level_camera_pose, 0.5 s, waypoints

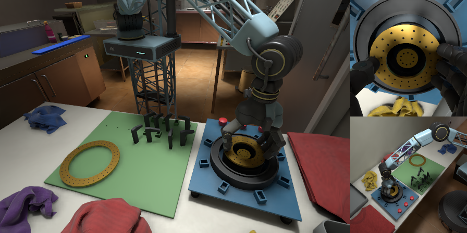R 215 404 377, 0 100 1, 100 1 -4, 95, tips 0 -60 176, 30 53 178, 0 58 178, -30 53 178. Camera 533, -2 60 80, 100 3 0
R554601344500600501600501496095t500500500i500500500m500500500r500500500

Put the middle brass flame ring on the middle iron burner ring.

R554602344501600500600499496080t500542493i500478498m500477499r500477498
